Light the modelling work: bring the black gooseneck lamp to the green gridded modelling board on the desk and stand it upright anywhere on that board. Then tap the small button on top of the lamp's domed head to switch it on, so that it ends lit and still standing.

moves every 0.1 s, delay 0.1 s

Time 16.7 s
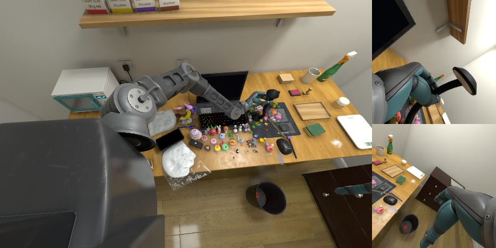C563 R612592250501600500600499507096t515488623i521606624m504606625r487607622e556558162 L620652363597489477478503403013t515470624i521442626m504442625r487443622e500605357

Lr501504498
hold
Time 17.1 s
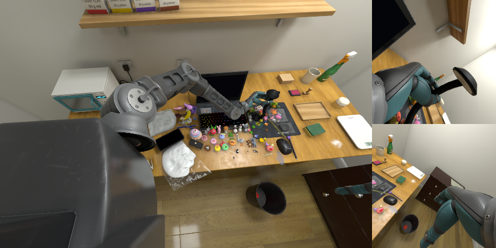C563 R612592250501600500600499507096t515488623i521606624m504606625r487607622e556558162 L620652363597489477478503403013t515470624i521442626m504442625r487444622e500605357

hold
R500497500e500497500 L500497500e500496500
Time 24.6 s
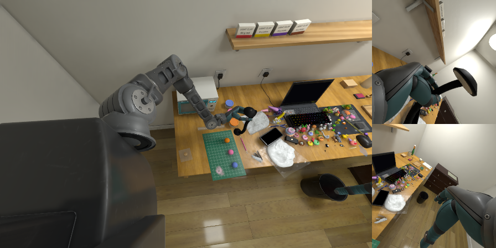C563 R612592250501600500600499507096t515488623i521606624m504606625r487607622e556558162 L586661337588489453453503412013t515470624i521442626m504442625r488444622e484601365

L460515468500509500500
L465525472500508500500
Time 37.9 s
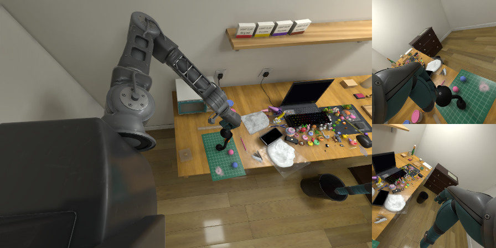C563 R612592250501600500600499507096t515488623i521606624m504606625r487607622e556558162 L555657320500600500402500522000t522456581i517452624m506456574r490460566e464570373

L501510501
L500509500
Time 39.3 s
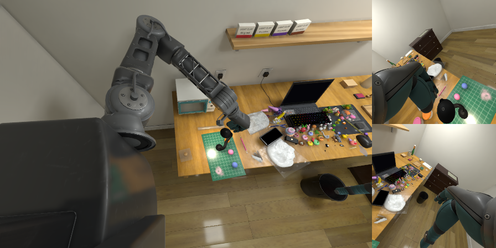C563 R612592250501600500600499507096t515488623i521606624m504606625r487607622e556558162 L562647312500600500402500522000t521456581i517452624m506456574r490460566e470572373

L516484481
L508492490
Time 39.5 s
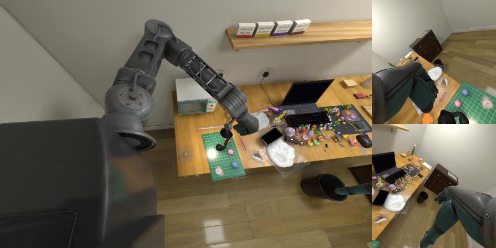C563 R612592250501600500600499507096t515488623i521606624m504606625r487607622e556558162 L567642307500600500402500522000t521456581i517452624m506456574r490460566e477575373

hold
hold
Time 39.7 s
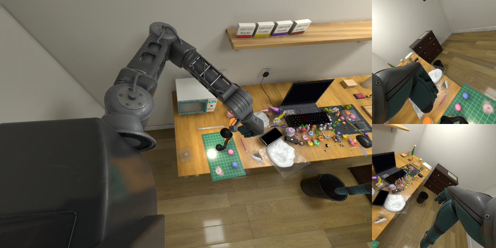C563 R612592250501600500600499507096t515488623i521606624m504606625r487607622e556558162 L569640304500600500402500522000t521456581i517452624m506456574r490460566e480576372

L499500500i500502500
Lt500500503i500498501m500500501
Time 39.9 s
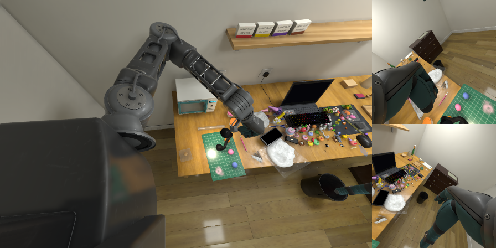C563 R612592250501600500600499507096t515488623i521606624m504606625r487607622e556558162 L569640304500600500402500522000t521456581i517452624m506456574r490460566e480576372

Lt499503520i499482504m499499513r500501506
Lt496522539i500463504m498488534r499500526
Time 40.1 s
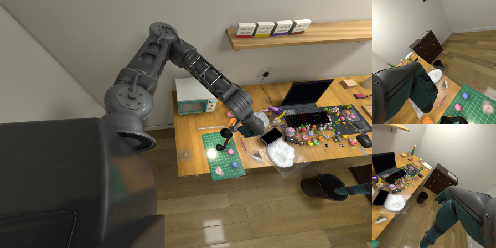C563 R612592250501600500600499507096t515488623i521606624m504606625r487607622e556558162 L568640304500600500402500522000t521456587i517447626m506457578r490460567e480576372

Lt495545538i502455500m498458546r498474551
Lt496548522i504461496m499446535r498437547
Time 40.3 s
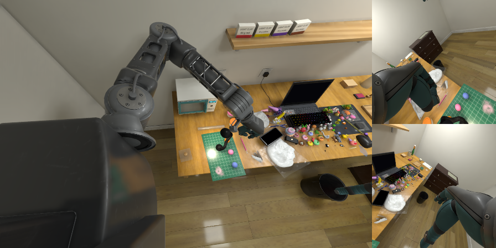C563 R612592250501600500600499507096t515488623i521606624m504606625r487607622e556558162 L568640304500600500402500522030t517476619i517418629m504443611r489458596e480576372

Lt498533505i504476496m500456515r498436526
Lt499517498m500475501r500466505
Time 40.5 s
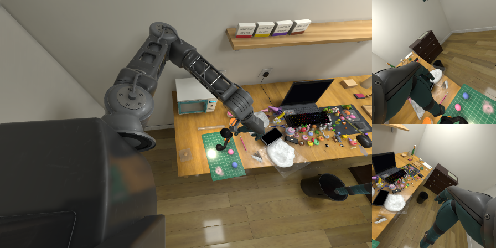C563 R612592250501600500600499507096t515488623i521606624m504606625r487607622e556558162 L568640304500600500402500522080t516501625i519400626m504411625r488419623e480576372

Lm500488499r500486498
Lm500494500
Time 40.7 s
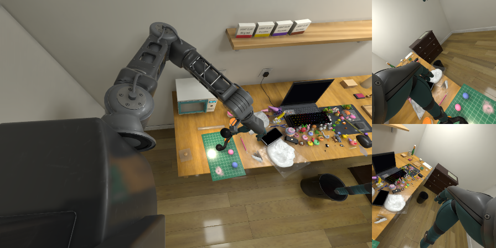C563 R612592250501600500600499507096t515488623i521606624m504606625r487607622e556558162 L568640304500600500402500522096t515511623i521396625m504396625r488398623e480576372

hold
hold
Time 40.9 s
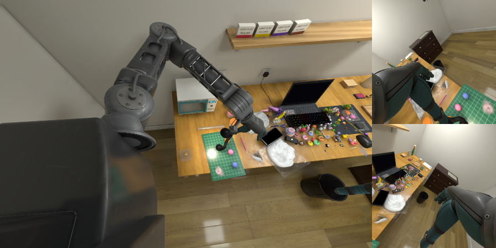C563 R612592250501600500600499507096t515488623i521606624m504606625r487607622e556558162 L568640304500600500402500522096t515512623i521396625m504394625r488394622e480576372

hold
hold
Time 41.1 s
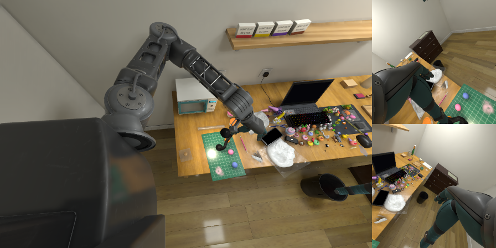C563 R612592250501600500600499507096t515488623i521606624m504606625r487607622e556558162 L568640304500600500402500522096t515512623i521396625m504394625r488393622e480576372

hold
hold
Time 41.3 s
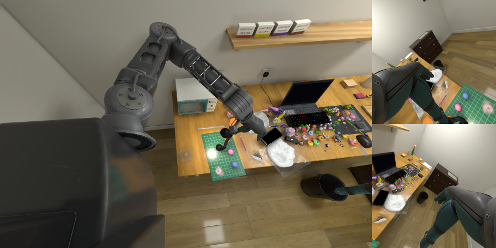C563 R612592250501600500600499507096t515488623i521606624m504606625r487607622e556558162 L568640304500600500402500522096t515512623i521396625m504394625r488393622e480576372

hold
hold
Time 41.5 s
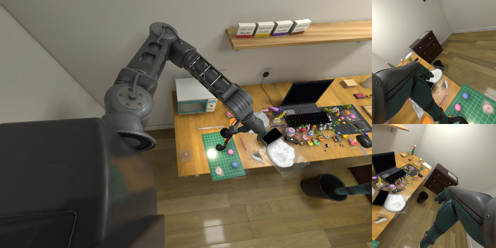C563 R612592250501600500600499507096t515488623i521606624m504606625r487607622e556558162 L568640304500600500402500522096t515512623i521396625m504394625r488393622e480576372

done
